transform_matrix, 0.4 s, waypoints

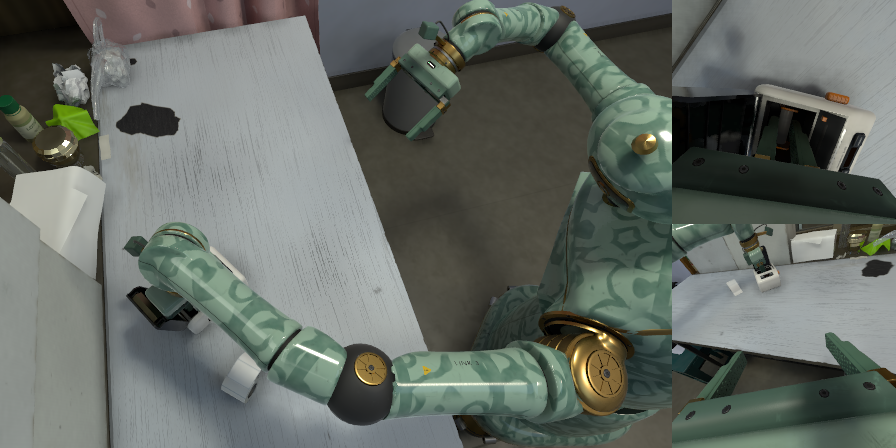R 623 -55 139, 35 79 -51, 91 -40 0, 110. L 768 404 25, 15 4 -99, -22 -97 -8, 17. Camera 449 496 770, 21 -41 -89, -87 -49 2
right matrix: 0.206 0.914 0.348 0.623 0.464 -0.405 0.788 -0.055 0.862 -0.001 -0.508 0.139; gripper: 0.110
left matrix: 0.964 -0.218 0.150 0.768 -0.226 -0.973 0.044 0.404 0.136 -0.076 -0.988 0.025; gripper: 0.017

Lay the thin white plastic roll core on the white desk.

right matrix: 0.206 0.915 0.348 0.623 0.464 -0.405 0.788 -0.055 0.862 -0.001 -0.508 0.139
left matrix: 0.965 -0.217 0.150 0.768 -0.226 -0.973 0.044 0.405 0.137 -0.076 -0.988 0.025; gripper: 0.014
